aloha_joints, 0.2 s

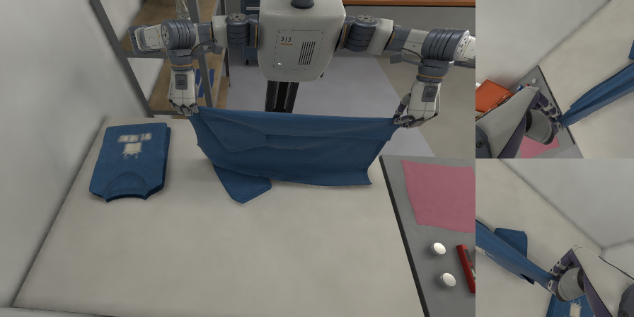R joints 91 78 -61 123 89 -97 43, 423 -338 1090, -21 0 -98, 98 0 -21, 0, tips 15 32 124, 21 47 125, 5 46 125, -12 47 122, -28 49 109. L joints 93 72 -64 125 87 -98 51, 429 295 1080, -21 0 -98, -98 0 21, 1, tips 16 -31 124, 21 -47 125, 3 -46 125, -12 -47 122, -28 -49 109. Torso joints 650. Base. Camera 950 -146 1641, -54 -6 -84, -8 100 -2
[1.615, 1.265, -1.113, 2.185, 1.520, -1.703, 0.889, 0.01, 0.016, -0.031, 0.124, 0.021, -0.047, 0.125, 0.003, -0.046, 0.125, -0.012, -0.047, 0.122, -0.028, -0.049, 0.109, 1.588, 1.367, -1.059, 2.139, 1.554, -1.699, 0.743, 0.00, 0.015, 0.032, 0.124, 0.021, 0.047, 0.125, 0.005, 0.046, 0.125, -0.012, 0.047, 0.122, -0.028, 0.049, 0.109, 0.650, 0.000, 0.000, 0.000]

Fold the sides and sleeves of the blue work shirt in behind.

[1.590, 1.301, -1.117, 2.235, 1.516, -1.677, 0.904, 0.00, 0.020, -0.069, 0.105, 0.018, -0.026, 0.113, 0.005, -0.036, 0.119, -0.012, -0.047, 0.122, -0.027, -0.049, 0.109, 1.567, 1.403, -1.063, 2.179, 1.553, -1.670, 0.751, 0.00, 0.020, 0.070, 0.105, 0.018, 0.026, 0.113, 0.005, 0.035, 0.119, -0.012, 0.047, 0.122, -0.028, 0.049, 0.109, 0.650, 0.000, 0.000, 0.000]
